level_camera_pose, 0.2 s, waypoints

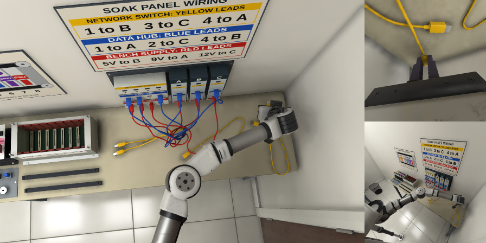R 323 1152 345, 4 89 45, -100 0 8, 13. Base. Camera 1189, 0 97 25, 100 0 0
R581788336504589545400500508013 B500500500

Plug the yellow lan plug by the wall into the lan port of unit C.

R573779334502589545400500504000
